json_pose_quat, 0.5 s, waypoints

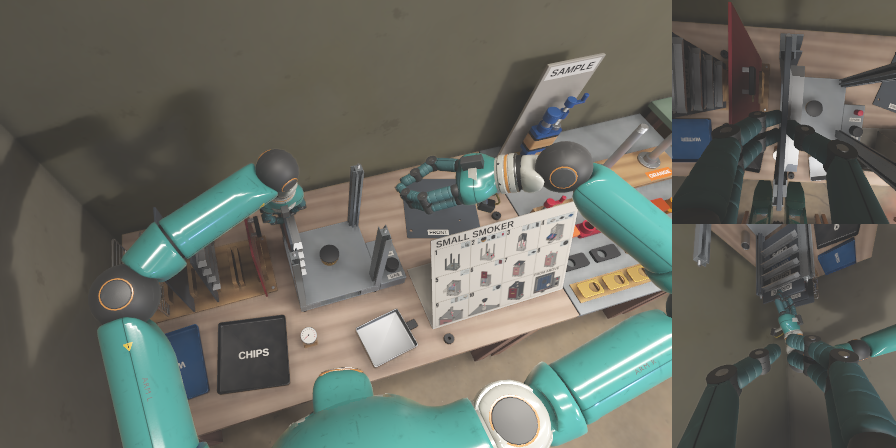R 419 -202 551, 44 75 -49, -87 50 -1, 6, tips 0 -12 145, 12 11 146, -12 11 147. L 551 12 351, 25 1 -97, 1 -100 0, 0, tips 0 8 144, 12 -8 146, -12 -8 146. Base. Camera 66 34 1109, 49 -15 -86, -28 -96 1
{"right": {"position": [0.419, -0.202, 0.551], "rotation": [0.437, -0.434, 0.748, 0.249], "gripper": 0.006, "thumb": [0.000, -0.012, 0.145], "index": [0.012, 0.011, 0.146], "middle": [-0.012, 0.011, 0.147]}, "left": {"position": [0.551, 0.012, 0.351], "rotation": [0.003, -0.992, -0.006, -0.124], "gripper": 0.000, "thumb": [0.000, 0.008, 0.144], "index": [0.012, -0.008, 0.146], "middle": [-0.012, -0.008, 0.146]}, "base": [0.000, 0.000, 0.000]}

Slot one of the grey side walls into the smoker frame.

{"right": {"position": [0.418, -0.201, 0.552]}, "left": {"position": [0.550, 0.012, 0.316], "rotation": [0.001, -0.992, -0.006, -0.124], "thumb": [0.000, -0.022, 0.124], "index": [0.012, 0.016, 0.132], "middle": [-0.012, 0.016, 0.132]}}
